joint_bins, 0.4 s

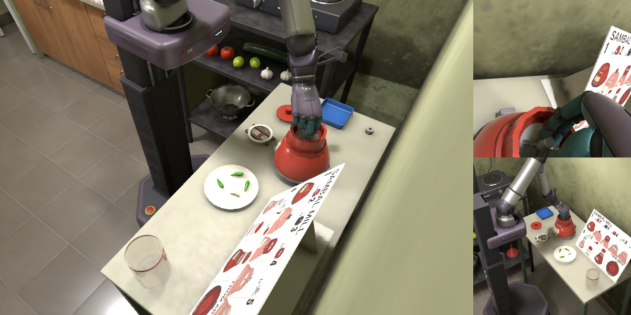R joints -11 48 11 115 83 -39 -28, 496 63 156, 2 3 -100, 71 -70 -1, 6, tips 15 35 125, 26 56 126, 6 56 125, -11 43 56, -22 42 51. Torso joints 846. Base. Camera 738 -569 803, -40 51 -77, 79 62 0

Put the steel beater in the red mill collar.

128 128 128 128 129 128 127 58 128 117 128 129 140 128 128 138 128 128 126 131 128 126 131 128 128 128 128
